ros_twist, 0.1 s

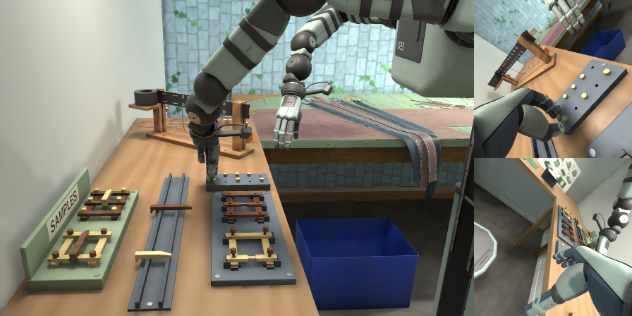R 328 -208 68, -1 0 -100, 36 93 -1, 81, tips 13 -10 103, 18 89 104, 3 90 105, -11 90 102. L 522 -41 40, -1 0 -100, -8 100 0, 15, tips 12 -26 104, 20 -53 105, 5 -53 105, -8 -34 55. Base. Camera 440 859 399, 3 -94 -34, -100 -3 1

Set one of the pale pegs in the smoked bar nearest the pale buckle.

right_twist: {linear: {x: 0.000, y: 0.000, z: 0.000}, angular: {x: 0.00, y: 0.00, z: 0.00}}
right_gripper: {position: 0.081}
right_thumb: {thumb_x: 0.000, thumb_y: 0.000, thumb_z: 0.000}
right_index: {index_x: 0.000, index_y: 0.000, index_z: 0.000}
right_middle: {middle_x: 0.000, middle_y: 0.000, middle_z: 0.000}
right_ring: {ring_x: 0.000, ring_y: 0.000, ring_z: 0.000}
left_twist: {linear: {x: -0.003, y: 0.004, z: -0.032}, angular: {x: 0.01, y: -0.04, z: 0.00}}
left_gripper: {position: 0.015}
left_thumb: {thumb_x: 0.000, thumb_y: 0.000, thumb_z: 0.000}
left_index: {index_x: 0.000, index_y: 0.000, index_z: 0.000}
left_middle: {middle_x: 0.000, middle_y: 0.000, middle_z: 0.000}
left_ring: {ring_x: 0.000, ring_y: 0.000, ring_z: 0.000}
cmd_vel: {linear: {x: 0.000, y: 0.000}, angular: {z: 0.00}}
